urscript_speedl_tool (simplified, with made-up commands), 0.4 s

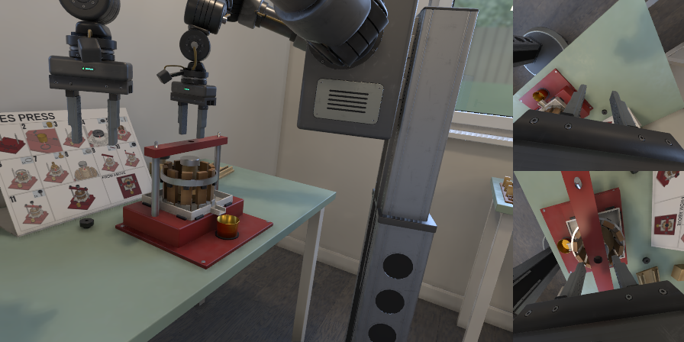R -153 158 884, -1 100 1, -85 -1 52, 49. L -254 123 560, 0 100 0, -99 0 -16, 44. Base. Camera 1174, 2 27 96, 100 -9 0

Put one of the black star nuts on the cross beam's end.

right: speedl(in_tool([-0.100, 0.069, -0.081, 0.00, 0.00, 0.00]), a=5)
right: rq_move(142)
left: speedl(in_tool([-0.150, 0.054, 0.129, 0.00, 0.00, -0.98]), a=5)
left: rq_move(153)
set_base([0.000, 0.000, 0.000])
